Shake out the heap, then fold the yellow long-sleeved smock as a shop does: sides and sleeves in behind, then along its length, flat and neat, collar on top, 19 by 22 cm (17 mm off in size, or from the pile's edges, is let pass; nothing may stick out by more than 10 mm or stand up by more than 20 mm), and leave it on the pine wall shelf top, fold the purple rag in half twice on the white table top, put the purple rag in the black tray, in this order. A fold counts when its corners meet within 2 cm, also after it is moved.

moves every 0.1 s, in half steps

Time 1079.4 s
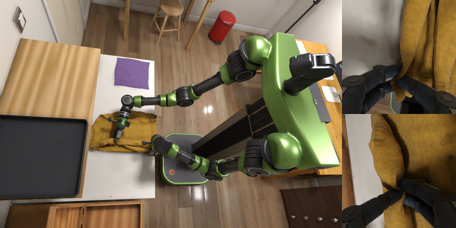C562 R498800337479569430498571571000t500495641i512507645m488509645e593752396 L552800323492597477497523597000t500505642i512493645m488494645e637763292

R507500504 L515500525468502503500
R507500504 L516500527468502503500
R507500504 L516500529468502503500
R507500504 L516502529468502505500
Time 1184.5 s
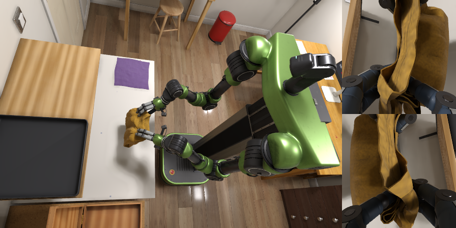C562 R527751361417535456461408501001t500493643i512510646m488512646e636763401 L528751333414535537538592503001t500507643i512490646m488487646e638763292

hold
R502492501e500492500 L502492501e500492500
R502482501e500482500 L502482501e500482500
R502468499e500470500 L502468499e500470500
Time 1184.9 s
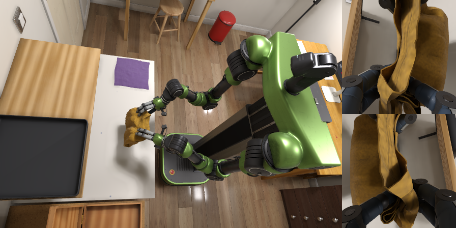C562 R527749361417535456461408501001t500493643i512510646m488512646e636762401 L528749334414535537538592503001t500507643i512490646m488487646e638762292

R502456499e500458500 L502456499e498458501
R502444499e496450499 L502444499e496450501
R502434499e491446498 L502434499e492446502
R502434499e491446498 L502434499e492446502
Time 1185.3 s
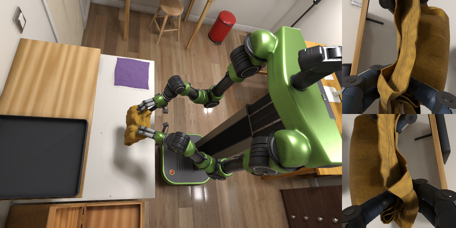C562 R527740361417535456461408501001t500493643i512510646m488512646e636755401 L528740333414534538538592503001t500507643i512490646m488487646e637755292

R502438499e496446499 L502438499e494446502
R502444499e498446501 L502442499e498446501
R502448501e502446499 L502446501e502446499
R502446501e500446500 L502446501e502446499
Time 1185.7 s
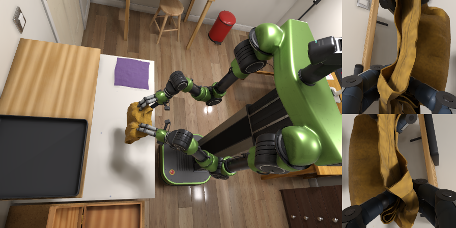C562 R527731361417535456461408501001t500493643i512510646m488512646e635746400 L527731334414534537538592503001t500507643i512490646m488487646e636746292

R504444501e500446500 L502444501e500446500
R504444499e500446500 L504446499e500446500
R502444499e498446501 L502444499e500446500
R502446499e500446500 L502446499e502446499
